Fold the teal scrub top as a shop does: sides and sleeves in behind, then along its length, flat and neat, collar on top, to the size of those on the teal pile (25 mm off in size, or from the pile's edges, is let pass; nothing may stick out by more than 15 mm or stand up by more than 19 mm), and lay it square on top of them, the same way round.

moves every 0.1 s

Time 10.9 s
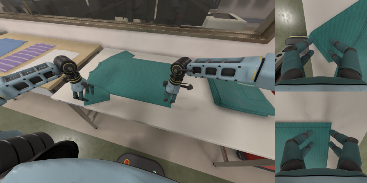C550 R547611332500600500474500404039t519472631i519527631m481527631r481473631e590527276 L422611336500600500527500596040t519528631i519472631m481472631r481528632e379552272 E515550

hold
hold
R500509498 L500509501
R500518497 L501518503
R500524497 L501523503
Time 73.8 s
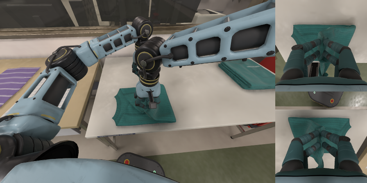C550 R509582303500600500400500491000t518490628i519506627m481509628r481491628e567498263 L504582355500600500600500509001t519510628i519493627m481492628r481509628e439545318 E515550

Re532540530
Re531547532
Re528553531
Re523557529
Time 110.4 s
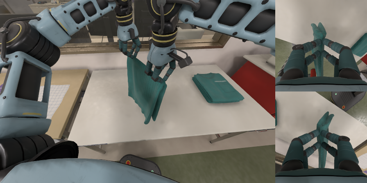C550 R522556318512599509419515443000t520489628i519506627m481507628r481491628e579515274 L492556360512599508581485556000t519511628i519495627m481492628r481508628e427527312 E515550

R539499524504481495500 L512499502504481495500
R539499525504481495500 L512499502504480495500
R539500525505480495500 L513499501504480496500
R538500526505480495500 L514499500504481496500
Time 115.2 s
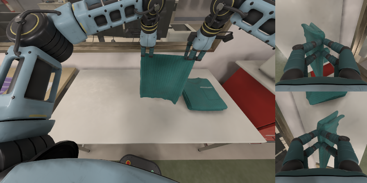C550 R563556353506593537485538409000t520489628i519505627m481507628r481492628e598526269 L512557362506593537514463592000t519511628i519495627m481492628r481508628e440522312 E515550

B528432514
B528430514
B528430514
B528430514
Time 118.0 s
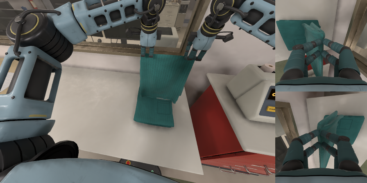C550 R563556353506593537485538409000t520489628i519506627m481507628r481492628e598526269 L512557362506593537514463592000t519511628i519495627m481492628r481508628e440522312 E515550

hold
hold
hold
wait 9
R500500503501500500500 L500499502502500500500
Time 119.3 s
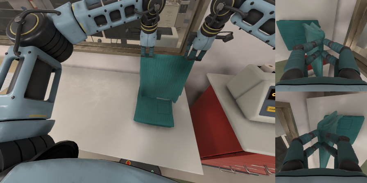C550 R563556353506593537485538409000t520489628i519506627m481507628r481492628e598526269 L512556362506593537514463592000t519511628i519495627m481492628r481508628e440522312 E515550

R500500508502500500500 L500499507503500500500
R500500513504499499500 L500499511505500499500
R501500515505499499500 L499499514505500499500
R500500516506499499500 L499499516506500499500
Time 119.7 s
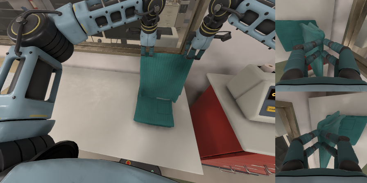C550 R564556357506591540486541410000t520489628i519505627m481507628r481492628e597526270 L512556365507591540514459590000t519511628i519495627m481492628r481508628e440522313 E515550

R500500517506500499500 L500500518506499499500
R500499520507500499500 L500500520507499499500
R500499522507500499500 L500500522507500499500
R500500524508500499500 L500500524508500499500
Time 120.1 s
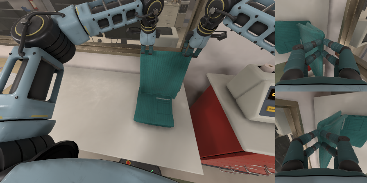C550 R564556364507588546486547413000t520489628i519505627m481507628r481492628e594527272 L513557372507588546513453587000t519511628i519495627m481492628r481508628e441523313 E515550

R500500525509500498500 L500500525508500498500
R500501526509500498500 L500500526509500498500
R500501527509500498500 L500501527509500498500
R500501527509500499500 L499501527509500499500
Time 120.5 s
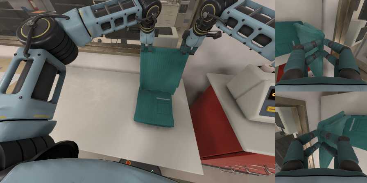C550 R564557373508584554487554417000t520489628i519505627m481507628r481491628e591528275 L513557381509584554513446583000t519511628i519495627m481492628r481508628e442524314 E515550

R500501527509500499500 L499501528509500499500
R500501527509500499500 L500501527509500499500
R500501526509500498500 L500501526509500498500
R500501524509500498500 L501501524509500498500
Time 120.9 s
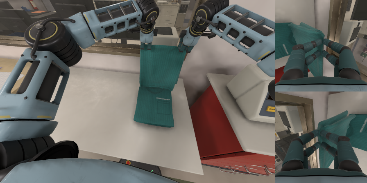C550 R564557382509579561488562422000t520489629i519505627m481507628r481491628e586530278 L513557390510578561512438578000t519511628i519495627m481492628r481508628e445526314 E515550

R501501523508500498500 L500502522508500498500
R501502520507500499500 L501502520507500499500
R501502518507500499500 L501502518506500499500
R502503516506500499500 L502503516506500499500
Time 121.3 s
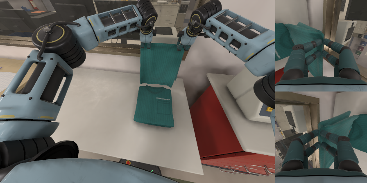C550 R565558390511574567489568427000t520489629i519505627m481507628r481491628e582532280 L513558398511573567511432573000t519511628i519495627m481492628r481508628e447528315 E515550

R503504514505500499500 L502504514506500499500
R502506513505500499500 L501506513
R501508511 L502508512504500499500
R501509509504500500500 L501509510
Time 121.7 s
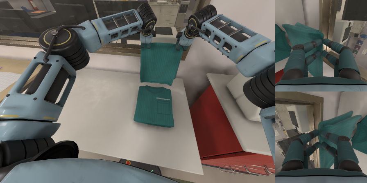C550 R565560395511570570489571431000t520489629i519505627m481507628r481491628e578534282 L514560403511570570511429569000t519511628i519495627m481492628r481508628e449530315 E515550

R501510506503500500500 L501510507503500500500
R501511503 L500511503
R500512500 L500512500
R500512498 L500512498
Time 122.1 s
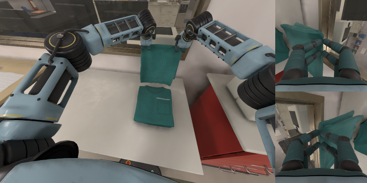C550 R566564397511568572489573432000t520489629i519505627m481507628r481491628e577536283 L515564405511568572511427568000t519511628i519495627m481492628r481508628e450532316 E515550

R500513497 L499513498
R500514497 L499514498
R500514497 L500514498
R500512498 L500512498
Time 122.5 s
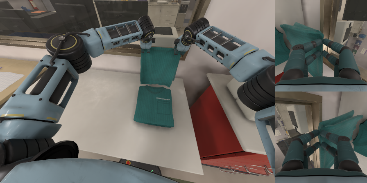C550 R566568397511568572489573432000t520489629i519505627m481507628r481491628e579538283 L515568405511568572511427567000t519511628i519495627m481492628r481508628e449534316 E515550

R500509498 L500509498
R499506495 L499506496
R499505492499500500500 L498504493499500500500
R498503488498500500500 L498503489498500500500
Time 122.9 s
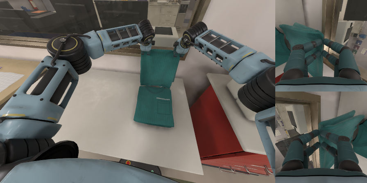C550 R565571397511568572489573432000t520489629i519505627m481507628r481491628e580539283 L514571404511568572511427568000t519511628i519495627m481492628r481508628e448535316 E515550

R498502485497500500500 L497502485497500500500
R497501482497500501500 L497501482497500500500
R497500481496500501500 L497500481497500500500
R497500481 L497499481497500501500
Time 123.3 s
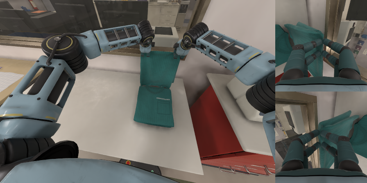C550 R565572392511571570489571430000t520489629i519505627m481507628r481491628e584538281 L514572400511571570511429570000t519511628i519495627m481492628r481508628e445534316 E515550

R498499481496500500500 L497499482496500501500
R498499481496499500500 L497499482496500501500
R498499481496499500500 L497499482496500500500
R497499481496500501500 L497499482496500500500
